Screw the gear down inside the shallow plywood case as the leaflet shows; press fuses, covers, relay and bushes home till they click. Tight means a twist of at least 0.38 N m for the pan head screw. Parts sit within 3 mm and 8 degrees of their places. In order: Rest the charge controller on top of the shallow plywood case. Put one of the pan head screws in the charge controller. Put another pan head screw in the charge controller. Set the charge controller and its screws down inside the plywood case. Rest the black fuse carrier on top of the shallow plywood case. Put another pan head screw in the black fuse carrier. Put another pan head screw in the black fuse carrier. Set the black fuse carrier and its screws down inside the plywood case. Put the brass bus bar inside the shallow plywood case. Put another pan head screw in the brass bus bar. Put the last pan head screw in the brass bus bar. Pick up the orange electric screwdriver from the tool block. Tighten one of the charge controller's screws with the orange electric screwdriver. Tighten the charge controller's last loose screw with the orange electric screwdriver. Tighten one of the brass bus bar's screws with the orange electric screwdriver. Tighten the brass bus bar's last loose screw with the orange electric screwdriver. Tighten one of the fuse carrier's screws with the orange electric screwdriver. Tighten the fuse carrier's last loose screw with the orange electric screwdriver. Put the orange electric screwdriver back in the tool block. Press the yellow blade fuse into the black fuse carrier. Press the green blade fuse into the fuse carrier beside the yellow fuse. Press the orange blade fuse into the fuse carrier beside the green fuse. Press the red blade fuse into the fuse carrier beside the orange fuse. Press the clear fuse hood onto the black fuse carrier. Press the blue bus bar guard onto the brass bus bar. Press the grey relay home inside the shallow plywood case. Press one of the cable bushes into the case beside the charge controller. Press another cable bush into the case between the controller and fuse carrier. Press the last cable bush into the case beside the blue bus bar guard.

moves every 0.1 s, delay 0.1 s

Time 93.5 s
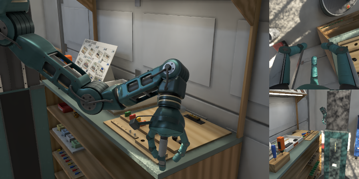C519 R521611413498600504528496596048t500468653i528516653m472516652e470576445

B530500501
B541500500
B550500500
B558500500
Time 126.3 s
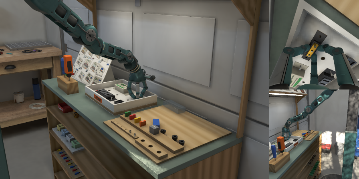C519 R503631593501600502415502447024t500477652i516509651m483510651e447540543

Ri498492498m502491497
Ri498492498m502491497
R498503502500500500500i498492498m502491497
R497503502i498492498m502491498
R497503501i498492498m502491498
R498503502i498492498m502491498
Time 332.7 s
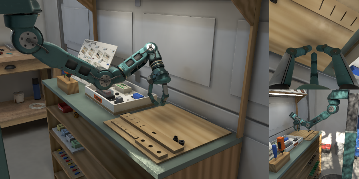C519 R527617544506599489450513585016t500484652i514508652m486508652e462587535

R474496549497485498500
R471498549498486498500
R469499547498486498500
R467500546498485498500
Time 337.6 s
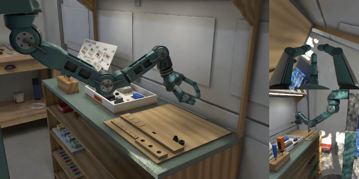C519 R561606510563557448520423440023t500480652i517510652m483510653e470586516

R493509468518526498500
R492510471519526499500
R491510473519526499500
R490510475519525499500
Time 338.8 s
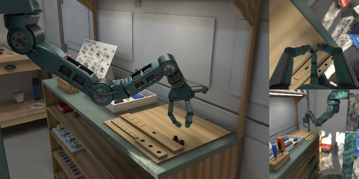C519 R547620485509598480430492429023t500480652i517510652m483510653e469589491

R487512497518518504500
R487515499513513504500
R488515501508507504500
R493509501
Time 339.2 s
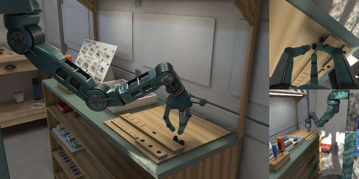C519 R541626485501600500418500443023t500480652i517510652m483510653e466593487

R498504500501501501500
R500500500
hold
R500501500
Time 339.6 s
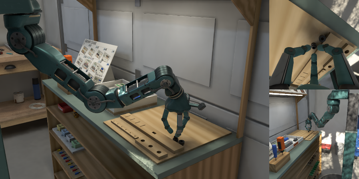C519 R540627485500600501417500444023t500480652i517510652m483510653e465593487

R500507501
R500513502499500500500t500502500i498499500m503499500
R500513502t500505500i496498500m504497500
R500510501
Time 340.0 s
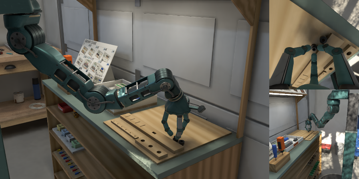C519 R540631486500600500417500444020t500482652i516509652m484509653e464594487

Rt500505500i496498500m505497500
Rt500501500i499500500m501499500
R500500500t500503498i495497497m505497497
Rt500507496i490494494m510494494
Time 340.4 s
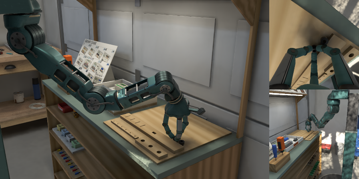C519 R540632486500600500417500444012t500486652i513508652m488507652e464595488

Rt500510495i487492492m514492492
Ri488493494m512493493
R500498500
R499490502498499499500
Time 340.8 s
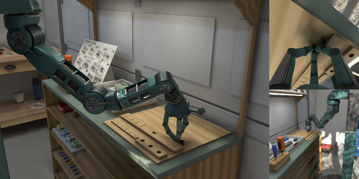C519 R540632486500600500417500444009t500487651i511507651m489506651e464595488

R499483506495498499500
R498487516487496499500
R497494527479493498500
R496500535473491496500
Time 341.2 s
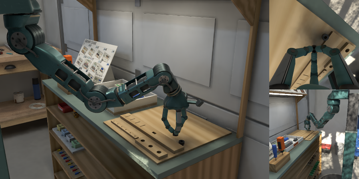C519 R540627492503598482421491440009t500487651i511507651m489506651e464596495

R495502537471490495500
R494504536471490494500
R494504535471489493500
R495505535471489491500
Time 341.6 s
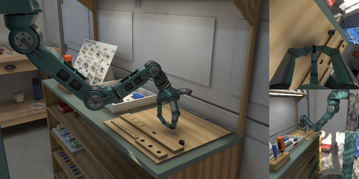C519 R538628506517581444429471436009t500487651i511507651m489506651e456602513

R495506535472490490500
R495506532475491490500
R496505527478492491500
R496504520483494492500
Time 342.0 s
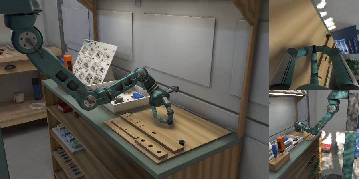C519 R536629519536551422432457441009t500487651i511507651m489506651e447606523

R497503514488495494500
R499502507
hold
hold
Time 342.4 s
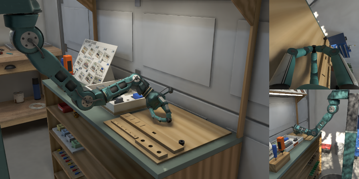C519 R536630523542541419432454442009t500487651i511507651m489506651e444607526

R500500500500500500500
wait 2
R500503500
R499506499m511492494
R499507499m511492494
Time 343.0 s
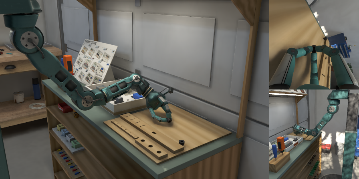C519 R536631523542541419432454442009t500487651i511507651m489506651e444607525

R500506500t500507497i492495495m508494495
R500503500t500502499i497498498m503498498
Rt500499500i501500500m499500500
R500500500t500499500i501501500
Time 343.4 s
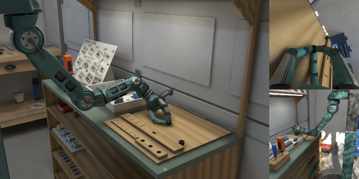C519 R536633523542540419432454443011t500486651i512507651m488507652e444608525

Rt500498500i501501500m499501500
Rt500498500i502501500m498501500
Rt500495500i504502500m495503500
Ri504503500m495503500
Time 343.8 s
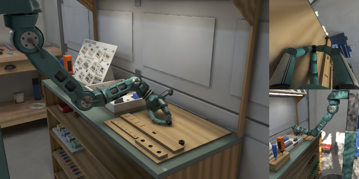C519 R536633523542541419432454442015t500484652i514508652m487508652e444608525

Rt500496500
Rt500498501i502501501m497502501
R500500500i502501501m497502501
R499496502m497502501
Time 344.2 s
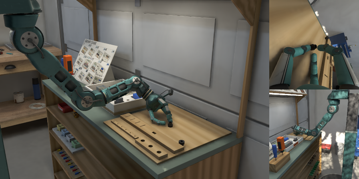C519 R536633523542541419432454442024t500479652i518510652m483510652e444607525

R497490505t500497500i503502500m495503501
R497483506t500494500i505503500m494503500
R497480505501500501500t500495500m496502500
R499483500509500505500
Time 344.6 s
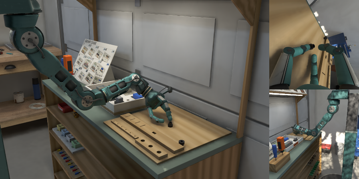C519 R535627525542541419432454442034t500475653i522512652m478513653e444607527

R502490496518500509500
R504494493523500511500
R505496492525500513500
R504498492525500514500
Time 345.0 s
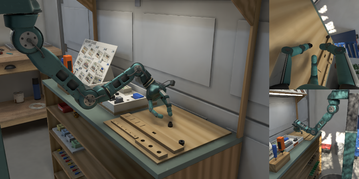C519 R535624524535566433438463431037t500473653i523514653m477513653e451604522

R504498492526501513500
R504500492526501513500
R505500491526500514500
R504501491526500514500
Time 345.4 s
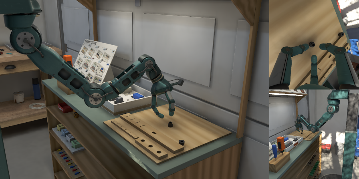C519 R536624521519591464444480420037t500473653i523514653m477513653e461598512

R504501491526500513500
R504502493523500511500
R503502494520500510500
R502502495516500508500
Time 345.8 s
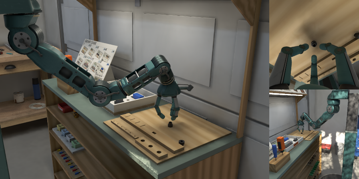C519 R538625519501600498446499416037t500473653i523514653m477513653e467592501

R502501496511500505500
R501500499506500502500
R500500500502500501500
hold
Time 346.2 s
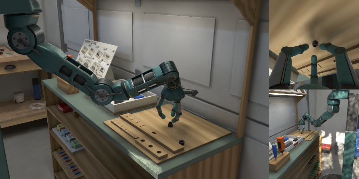C519 R538626518494599512446507416037t500473653i523514653m477513653e469590497

hold
R502504497503502501500t500503500i497499500m503498500
R505506493507504503500t500502499i497498499m503498499
R506507491508505504500t500507498i492495497m508495497
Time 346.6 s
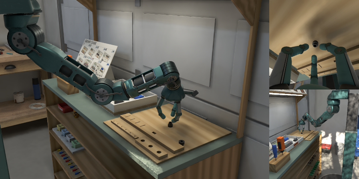C519 R539627517492599515444509418034t500475653i522513652m478513653e470589496

R505507493508505504500t500501500i499500500m501500500
R502509497505503502500t500504499i495497498m505497498
R500510501t500499501i501501501m499501501
R499511503t500503501i496498501m502499501
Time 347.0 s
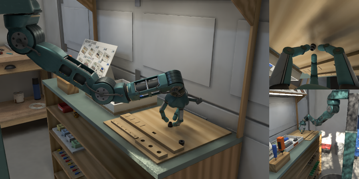C519 R540630515489596525439513422025t500479651i518510651m483510651e471587493

R499509503i499499502
Rt500504500i497498501m503498501
Rt500505500i496498500m504498500
Rt500505500i496498500m504497500
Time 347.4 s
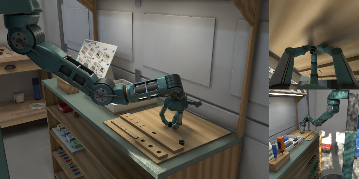C519 R540633516489596525439513422020t500482652i516509653m484509653e470588493

Rt500504499i495497498m505497498
Rt500508496i490494494m511494494
Rt500512493i485491490m516491490
hold
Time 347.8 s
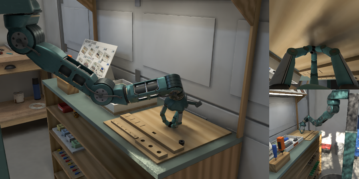C519 R540633516489596525439513422009t500485652i508504649m487508652e470588493

Rt500512494i492495495m516491490
Ri492495496
R499496501497500498500m516491491
R499492502492500497500
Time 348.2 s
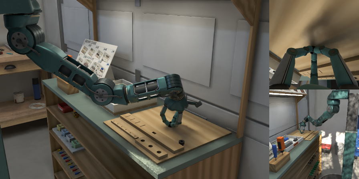C519 R540633516490596524439513422008t500486651i507504649m487508652e470589494

R498493505485499494500
R497495507479499491500m517490490
R496497507474500489500
R496497507472500488500
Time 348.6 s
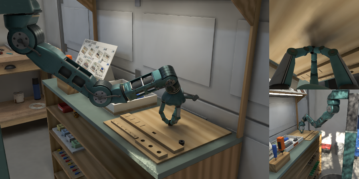C519 R539630517500600500440500420008t500486651i506504649m487508652e465595503

R496498507472499488500m516490491
R496498507472499488500
R497499507471499488500i492496495m516489490
R497500507471499487500i492496495m516489490
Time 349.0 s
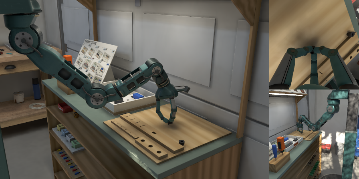C519 R538629518518590460439478424007t500486651i506504649m487508652e457601515

R497501506472499487500i492496495m516489490
R497501506472499487500i492496495m516489490
R497502505474500488500i492496495m516489490
R497503504478500490500i492496495m516489490
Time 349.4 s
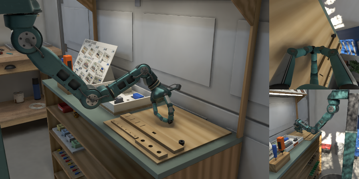C519 R537629520533561428434460436007t500486651i506504649m487508652e449605524

R498504503483499492500i492496495m516489490
R498506503488499495500t499511495i492496495m516488489
R499504501494500497500t499511495i492496495m516488489
R500501500498500499500t499511495i492496495m516488489
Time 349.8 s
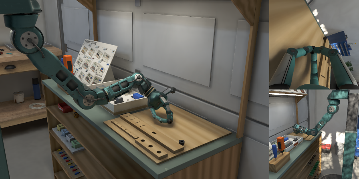C519 R537630521539539417430454445008t500486652i506504649m487508652e445606526

Rt499511495i492497495m516488490
Ri492497495m516488489
Rt499511494i492497495m516488489
R500502500t499511494i492497495m516488489
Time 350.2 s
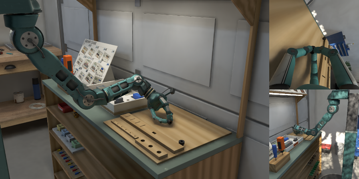C519 R537630521539539416430454446008t500486652i506504649m487508652e445606526

R500505499t499511494i492497495m515488489
R500506499t499511495i492497495m515488490
R500505499t499508496i494498496m512490492
Rt500503499i498499499m504497498
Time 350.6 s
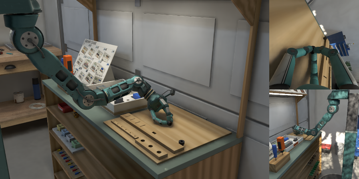C519 R537632521539539416430454446008t500486652i506504649m487508652e445606526

Rt500499500i501500500m499500500
Rt500499500i501501500m499501500
Rt500499499i502501500m498501500
Rt500498499i503502500m498501499
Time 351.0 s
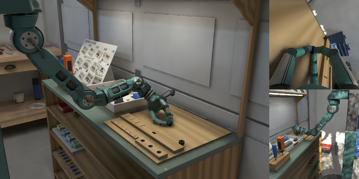C519 R537632521539539416430454446011t500484652i507504649m485509653e445606526

Rt500495500i507504501m496503500
Rt500494501i509505502
Rt500496501i508505503
Ri506503502
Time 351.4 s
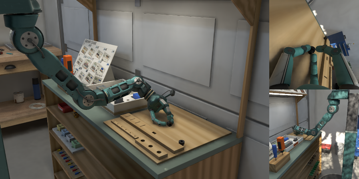C519 R537632521539539417430454446024t500478652i515509651m481511653e445606526

R500500501
R498497505i502501501
R496493508t500497500i504502501m497502500
R497485507501500500500t500495500i505503501m496502500
